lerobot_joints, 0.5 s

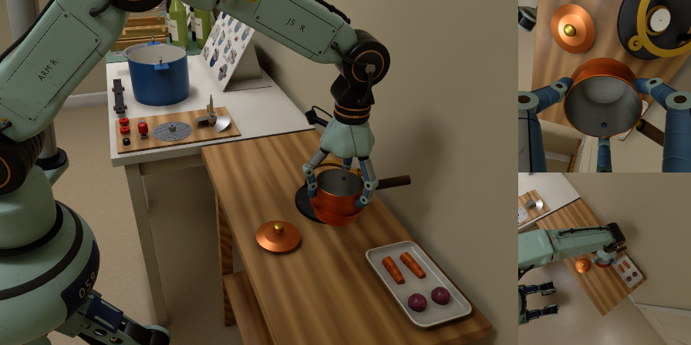R joints -11 29 81 -3 61 -2, 537 107 156, 0 -1 -100, 97 26 0, 84, tips 0 -52 147, 42 24 146, -43 23 147. Torso joints 230. Camera 438 -534 626, -7 82 -57, 100 9 1
{"j1.pos": -11.4, "j2.pos": 28.9, "j3.pos": 80.8, "j4.pos": -2.6, "j5.pos": 61.0, "j6.pos": -2.4, "grip.pos": 59, "thumb_x.pos": 0.0, "thumb_y.pos": -52.2, "thumb_z.pos": 146.6, "index_x.pos": 42.4, "index_y.pos": 24.1, "index_z.pos": 146.4, "middle_x.pos": -42.5, "middle_y.pos": 23.5, "middle_z.pos": 146.7, "t1.pos": 230.0}

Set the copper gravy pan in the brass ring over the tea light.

{"j1.pos": -18.4, "j2.pos": 30.6, "j3.pos": 75.2, "j4.pos": -3.9, "j5.pos": 65.2, "j6.pos": 42.0, "grip.pos": 48, "thumb_x.pos": 0.0, "thumb_y.pos": -33.8, "thumb_z.pos": 144.5, "index_x.pos": 15.4, "index_y.pos": 9.9, "index_z.pos": 139.4, "middle_x.pos": -15.5, "middle_y.pos": 9.7, "middle_z.pos": 139.8, "t1.pos": 230.0}
